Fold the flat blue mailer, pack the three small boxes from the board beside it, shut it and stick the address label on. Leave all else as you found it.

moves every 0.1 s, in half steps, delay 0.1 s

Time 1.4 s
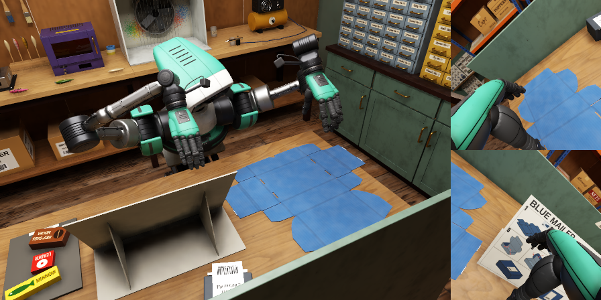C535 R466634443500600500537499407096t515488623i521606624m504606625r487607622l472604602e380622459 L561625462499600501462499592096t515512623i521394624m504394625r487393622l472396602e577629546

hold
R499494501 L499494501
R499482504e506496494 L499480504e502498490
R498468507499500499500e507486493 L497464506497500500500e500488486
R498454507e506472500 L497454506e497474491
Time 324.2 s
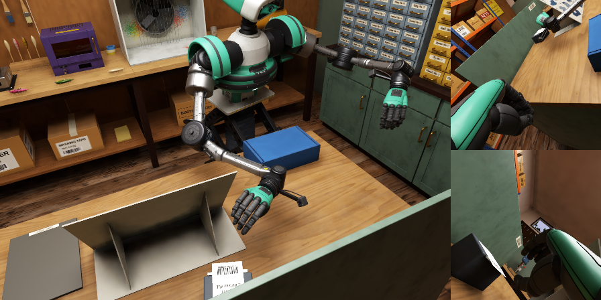C535 R500661392439545435495415447037t515521624i521573625m505572625r488573621l473575609e465652491 L636659502486596475547528583000t514458624i521449625m504450624r487449622l472447609e631634610

hold
hold
R500500500
hold
R503498500
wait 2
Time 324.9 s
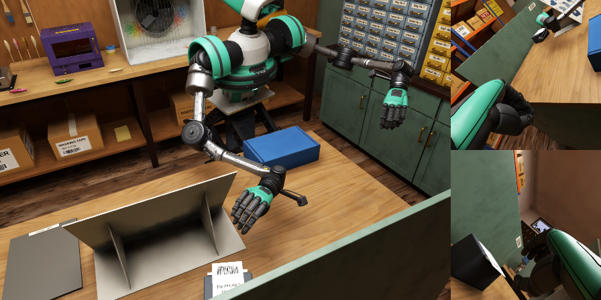C535 R501661392439545435495415447037t515521624i521573625m505572625r488573621l473575609e465652491 L636659502486596475547528583000t514458624i521449625m504450624r487449622l472447609e631634610

hold
R488520484
R477542467
R472554460499500501500
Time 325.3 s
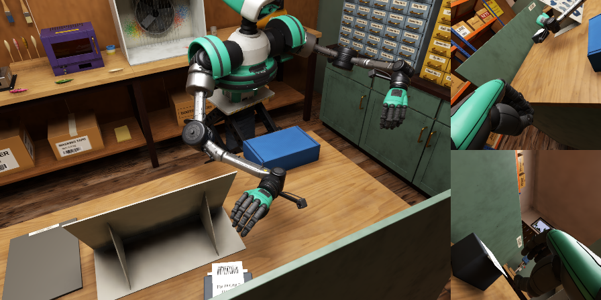C535 R498665389439545435495415447037t515521624i521573625m505572625r488573621l473575609e467652491 L636659502486596475547528583000t514458624i521449625m504450624r487449622l472447609e631634610

R474548461
R475532463
R477514464
R478502466
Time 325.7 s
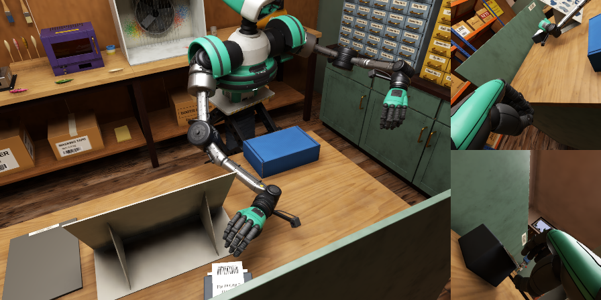C535 R493672380438544435495415448037t515521624i521573625m505572625r488573621l473575609e472651490 L636659502486596475547528583000t514458624i521449625m504450624r487449622l472447609e631634610

R479500467
R481500466
R481502469
R488500481
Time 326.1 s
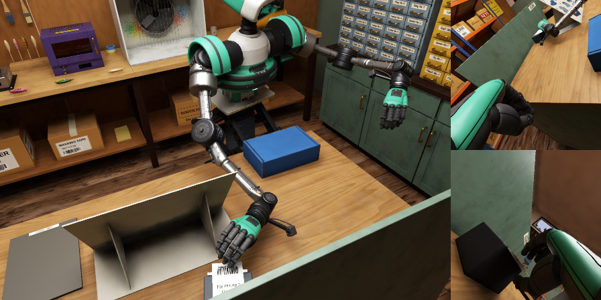C535 R489673373438544435495415447037t515521624i521573625m505572625r488573621l473575609e476648488 L636659502486596475547528583000t514458624i521449625m504450624r487449622l472447609e631634610

hold
R500498500
Rt500503500i500498500m499498500r500498500l500497500
Rt500505500i500495500m499495500r500495500l500495500
R500500500m500495500l500495500
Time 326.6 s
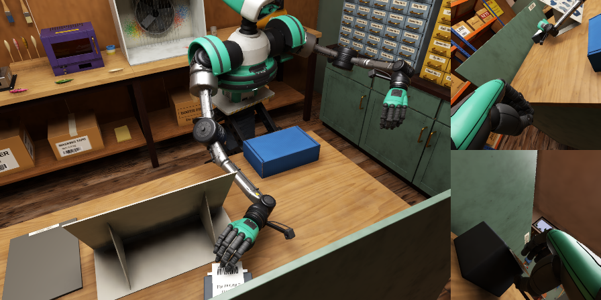C535 R488673372439544435495415447032t515523624i521570625m504570625r488571621l472573609e477647488 L636659502486596475547528583000t514458624i521449625m504450624r487449622l472447609e631634610

Rt500504500i500495500m500495500r500495500l500495500
Rt500504500i500495500m500495500r500495500l500495500
Rt500504500i500495500m500495500r500495500l500495500
Rt500504500i500495500m500495500r500495500l500495500
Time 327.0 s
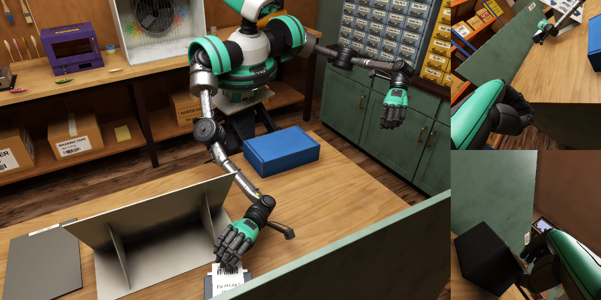C535 R488673372439544435495415447021t515528624i521564625m504564625r488565621l472566609e477647488 L636659502486596475547528583000t514458624i521449625m504450624r487449622l472447609e631634610

Rt500504500i500495500m500495500r500495500l500495500
Rt500504500i500495500m500495500r500495500l500495500
Rt500504500i500495500m500495500r500495500l500495500
Rt499504500i500495500m500495500r500495500l500495500
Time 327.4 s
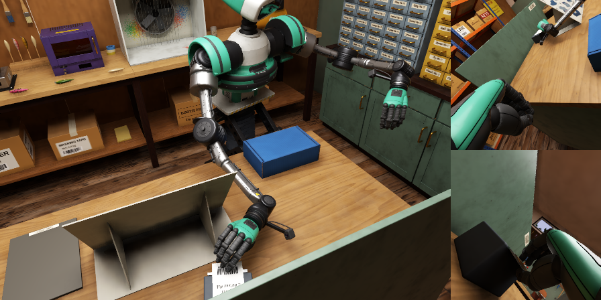C535 R488673372439544435495415447010t516533624i521558626m504558625r488558622l472560609e477647488 L636659502486596475547528583000t514458624i521449625m504450624r487449622l472447609e631634610

Rt499505500i500495500m500495500r500495500l500495500
Rt500505500i500499500m500495500r500495500l500494500
Rt500505500m500496500r500496500
Rt500502500i500498499m500499500r500497500
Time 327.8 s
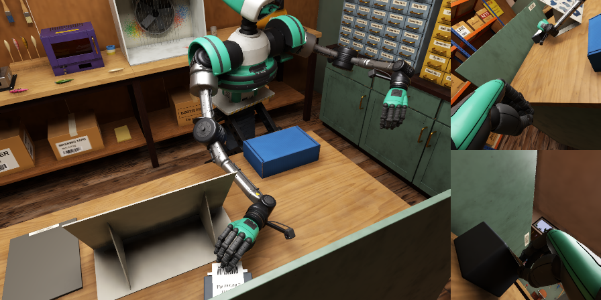C535 R489673373439544435495415447002t515537625i521556626m504552625r488553622l472554609e477647488 L636659502486596475547528583000t514458624i521449625m504450624r487449622l472447609e631634610

Rt500504498i499494498m500500499r500495500l501496500
Rt501508497i499492498m500499499
Rt501508497i499492498
Rt501508497i500491497m500498499
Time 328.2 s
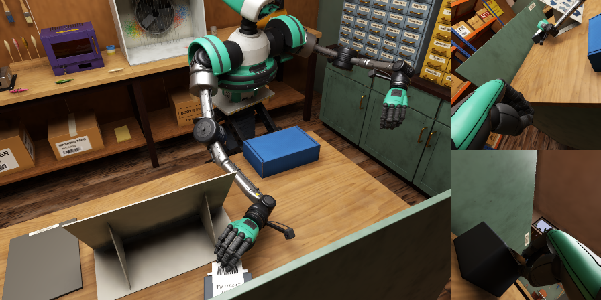C535 R488672372439544435495415448000t515540624i521556626m504552625r488548622l473550610e477647488 L636659502486596475547528583000t514458624i521449625m504450624r487449622l472447609e631634610

hold
hold
R501498513501500499500
R501490527m501498499
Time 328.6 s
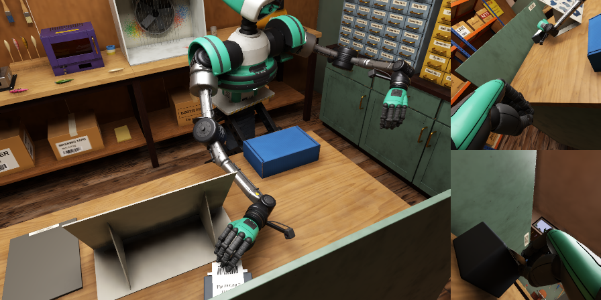C535 R488672373439544434495415448000t517541623i522555626m504551625r488547622l473549609e475648488 L636659502486596475547528583000t514458624i521449625m504450624r487449622l472447609e631634610

R505482537
R508468540t497506498m500497499e450506506
R511456531e462496501
R515448521
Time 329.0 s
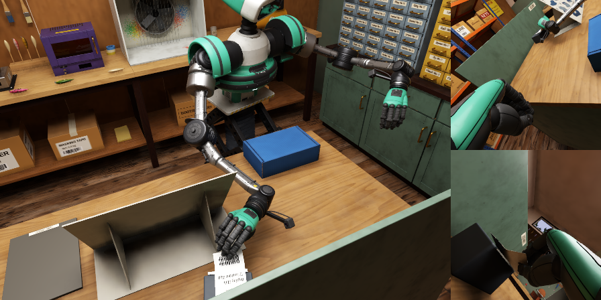C535 R490666380439544434495415447000t516541623i521552625m504552625r488547622l473549609e466649489 L636659502486596475547528583000t514458624i521449625m504450624r487449622l472447609e631635610

R524444516t499507497i499495498m501496498
R529442516t499504499i499497499m501497499
R539438518
R546438519
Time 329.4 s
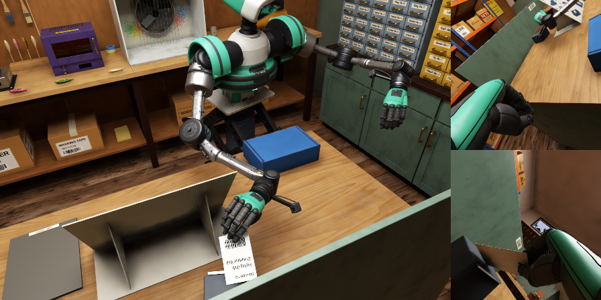C535 R496654384439545435495415447000t516540624i521553625m504551625r488547622l473549609e465648488 L636659502486596475547528583000t514458624i521449625m504450624r487449622l472447609e631635610

R552440522m500498498
R553446529
R557462553
R559478576e511510506
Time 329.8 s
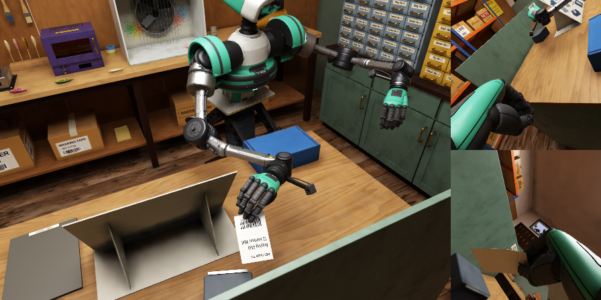C535 R505644389439545435495415447000t516540624i521553625m504551625r488547622l473549609e468647487 L637659502486596475547528583000t514458624i521449625m504450624r487449622l472447609e631635610

R563486589500500500500e514514509
R562486590t498506498i500495499m500497499e521514510
R562486590t498507497i500495498e528516512
R559488585t498508497i500494498m500496498e534520515
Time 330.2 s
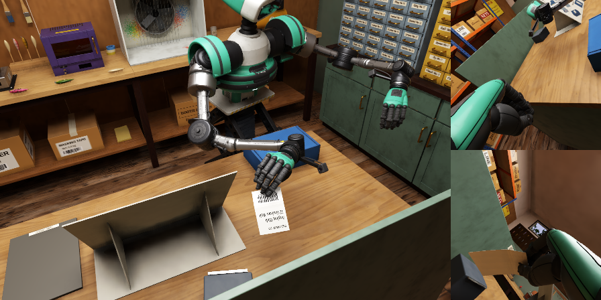C535 R520641409439545434495415447000t515540624i521552626m504551625r488547622l473549609e473650490 L637659502486596475547528583000t514458624i521449625m504450624r487449622l472447609e631634610

R539494554m500495498e527516513
R515498521
hold
Rt498505499i500496499m501497499
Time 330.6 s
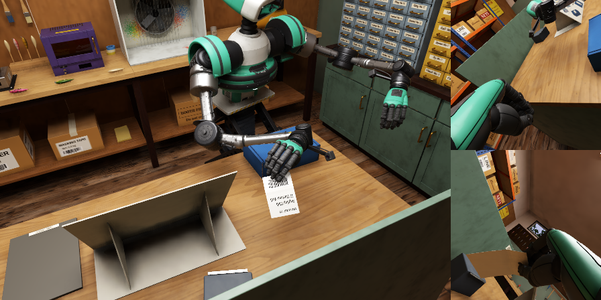C535 R525640416439545435495415447000t515540624i521552625m503551625r488547622l473549609e476652491 L637659502486596475547528583000t514458624i521449625m504450624r487449622l472447609e631634610

hold
Rm501497498
B498501499
B493507496
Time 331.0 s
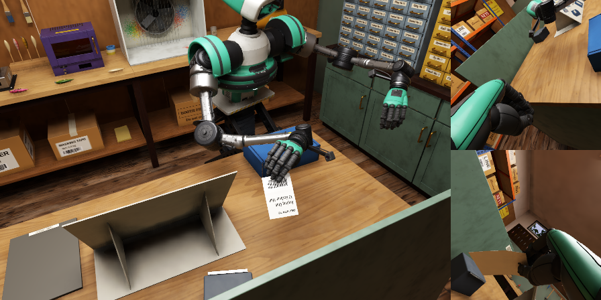C535 R525640416439545435495415447000t515540624i522552626m504551625r488547622l473549609e476652492 L636659502486596475547528583000t514458624i521449625m504450624r487449622l472447609e631634610

B485515492
B477523488
B471529484
B467534481
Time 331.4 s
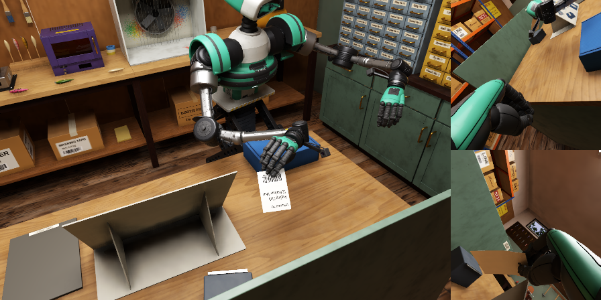C535 R521640428437545437493415447000t515540624i522552626m504551625r488547622l473549609e475652505 L635659510485596476550528582000t514458624i521449625m504450624r487449622l472447609e634634618

B464536480
B464536480
B465535480
B468533482
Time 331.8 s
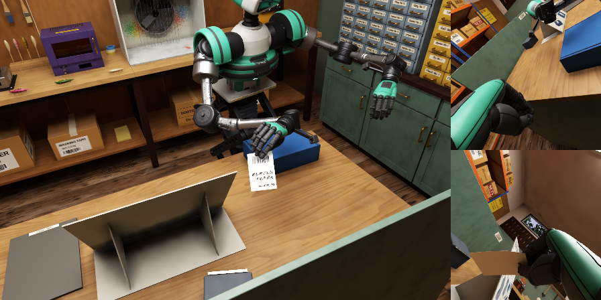C535 R515640449433545440490415448000t515540624i522552626m504551625r488547622l473549609e474652528 L634659524484596477555528579000t514458624i521449625m504450624r487449622l472447609e639634631

B473528485
Rt500506498 B480521489
B487512493
B494506495
